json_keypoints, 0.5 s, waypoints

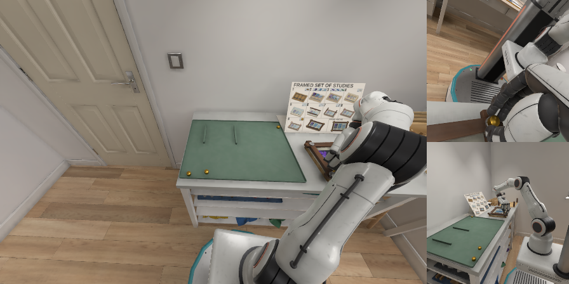R 453 -325 67, -2 -1 -100, -90 43 1, 17, tips 21 47 177, 34 84 179, 9 86 178, -14 57 93, -30 55 85. Base. Camera 22 167 609, 70 10 -71, 15 -99 0
{"arm": {"points": [454.6, -324.5, 187.0, 469.1, -333.1, 66.8, 436.2, -317.4, 67.3], "thumb": [21.3, 47.0, 176.9], "index": [33.9, 83.8, 178.6], "middle": [8.8, 85.9, 178.2], "ring": [-13.9, 57.0, 93.4], "little": [-30.0, 55.2, 84.7]}, "base": [0.0, 0.0, 0.000]}

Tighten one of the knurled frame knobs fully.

{"arm": {"points": [454.5, -324.4, 187.1, 461.7, -329.5, 67.0, 443.6, -320.8, 67.2], "thumb": [24.2, 76.5, 166.1], "index": [31.0, 65.9, 172.9], "middle": [7.9, 70.7, 172.2], "ring": [-13.8, 57.4, 90.4], "little": [-29.4, 55.7, 81.3]}, "base": [0.0, -0.1, 0.000]}
